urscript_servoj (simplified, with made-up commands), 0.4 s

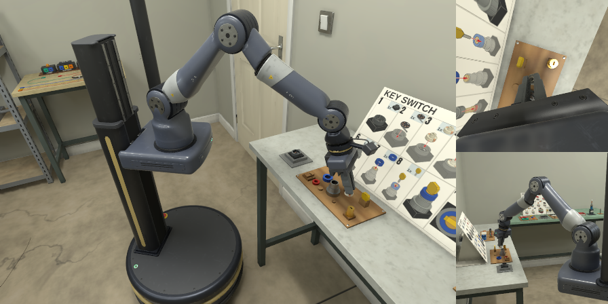R joints 16 55 65 -3 39 9, 667 -180 865, 32 -13 -94, -37 -93 0, 10. Torso joints 487. Base. Camera 492 -856 1417, -21 81 -55, 97 22 -6
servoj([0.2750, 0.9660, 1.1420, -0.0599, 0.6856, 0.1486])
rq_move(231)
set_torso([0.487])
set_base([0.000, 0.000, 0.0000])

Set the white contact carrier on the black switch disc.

servoj([0.2010, 0.7831, 1.3892, -0.0099, 0.6175, 0.0187])
rq_move(239)
